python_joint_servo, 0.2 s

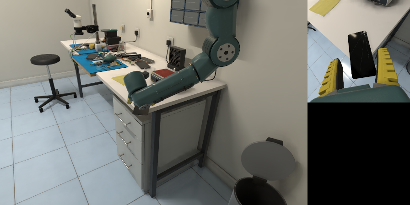R joints -150 -48 24 85 -46 -75 -64, 25 222 793, 43 56 -71, 79 -62 0, 83. Torso joints 393. Base. Camera -370 -436 1218, 51 71 -49, 83 -56 3
arm.servo_j([-2.610, -0.844, 0.424, 1.492, -0.809, -1.310, -1.118])
arm.gripper.move(0.083)
torso.move(0.393)
base.move(0.000, 0.000, 0.000)

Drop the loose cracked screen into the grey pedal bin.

arm.servo_j([-2.610, -0.833, 0.417, 1.476, -0.809, -1.305, -1.106])
